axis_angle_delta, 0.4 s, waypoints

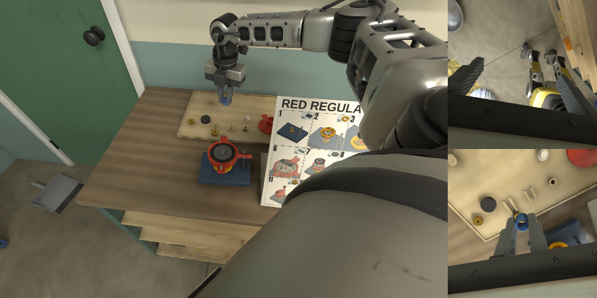R 504 -403 937, 0 0 -100, -91 -42 0, 18. L 292 278 1247, 0 0 -100, 0 -100 0, 110. Base. Head -41 51. Camera 98 -50 1344, 48 -41 -77, -65 -76 0

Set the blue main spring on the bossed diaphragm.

right position: -7.9 7.3 3.8; rotation: 0.39 0.34 0.85 0.8; gripper: 1.0
left position: 0.0 0.0 0.0
base: 0.0 0.0 0.0
